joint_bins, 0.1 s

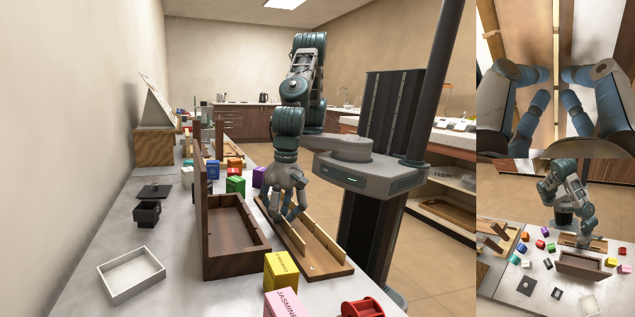R joints 58 -92 34 105 0 41 97, 470 82 47, 0 0 -100, 46 -89 0, 27, tips 0 -23 157, 23 0 157, 0 23 158, -23 0 157. Torso joints 573. Camera 870 507 376, -49 -82 -28, -86 51 2

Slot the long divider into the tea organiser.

128 128 128 128 128 128 128 34 128 132 128 124 128 128 128 124 128 132 128 128 128
